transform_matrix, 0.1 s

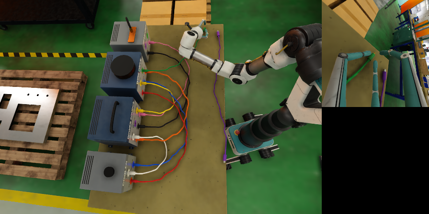R 166 -750 37, -58 -60 -55, -81 41 42, 31, tips 0 -22 199, 19 11 200, -19 11 199. Base. Camera 580 96 1089, 2 -34 -94, -96 27 -12
matrix: 0.030 -0.812 -0.583 0.166 -0.688 0.406 -0.601 -0.750 0.725 0.419 -0.547 0.037; gripper: 0.031; thumb: 0.000 -0.022 0.199; index: 0.019 0.011 0.200; middle: -0.019 0.011 0.199
base: 0.000 0.000 0.000

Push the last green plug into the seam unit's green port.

matrix: 0.034 -0.810 -0.586 0.161 -0.678 0.412 -0.609 -0.752 0.734 0.418 -0.535 0.018; gripper: 0.028; thumb: 0.000 -0.020 0.199; index: 0.016 0.009 0.200; middle: -0.017 0.010 0.199
